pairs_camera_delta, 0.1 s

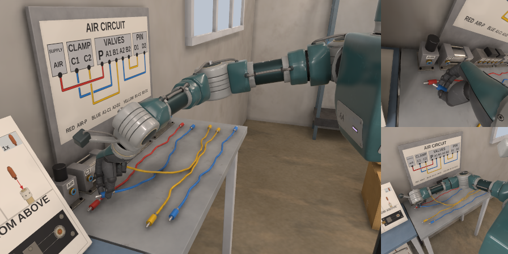R -202 155 715, -12 96 26, -56 -28 78, 8, tips 15 36 124, 24 59 125, 6 59 125, -10 42 57, -22 42 51. Base. Camera 454, 0 -93 -37

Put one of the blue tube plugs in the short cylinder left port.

position x=-2 y=-3 z=+7 rotation rx=-0.6 ry=+8.8 rz=+3.5 grip=-8 thumb thumb_x=+3 thumb_y=+19 thumb_z=-7 index index_x=-2 index_y=-9 index_z=-4 middle middle_x=+0 middle_y=-10 middle_z=-4 ring ring_x=+0 ring_y=+0 ring_z=+0 little little_x=+1 little_y=-1 little_z=+1 | base forward=+0 left=+0 turn_left=+0.0
